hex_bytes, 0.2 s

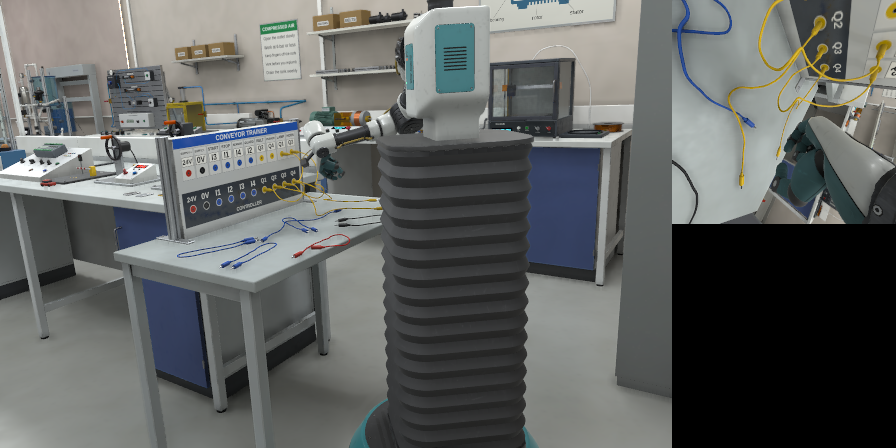R -4 344 2028, 71 68 19, -52 31 80, 8, tips 17 30 106, 18 64 108, 6 43 74, -10 40 66, -22 39 59. Base. Camera 1256, -1 25 97, 100 6 0

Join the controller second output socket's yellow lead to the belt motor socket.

84278289E88B747665EA4800800800800800800800800800800800800800800800800800800
